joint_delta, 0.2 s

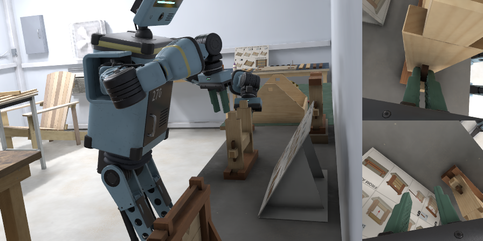R joints 100 62 -70 119 -86 98 3, 414 -279 297, 13 8 -99, -82 58 -6, 36. L joints 63 46 -57 112 86 -73 -37, 415 121 137, -2 -57 -82, -100 3 0, 9. Torso joints 492. Base. Camera 739 -1560 561, -33 92 -22, 94 32 -9

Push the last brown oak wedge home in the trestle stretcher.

R499500499500500499500500 L499501502500504501497491 B500500500
